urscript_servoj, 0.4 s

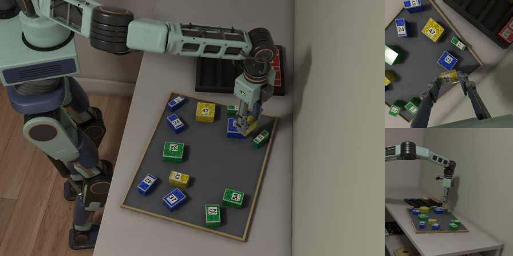R joints -112 -71 -114 70 -63 76 -127, 526 -370 102, 0 0 -100, 85 53 0, 49. Torso joints 425. Base. Camera 113 -1249 1288, 17 59 -79, 97 -25 2
servoj([-1.9550, -1.2352, -1.9893, 1.2301, -1.1048, 1.3190, -2.2219])
rq_move(164)
set_torso([0.425])
set_base([0.000, 0.000, 0.0000])

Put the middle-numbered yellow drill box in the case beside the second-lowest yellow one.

servoj([-2.0949, -1.1659, -2.0362, 1.3390, -1.0503, 1.2581, -1.7066])
rq_move(175)
set_base([0.000, 0.000, 0.0004])
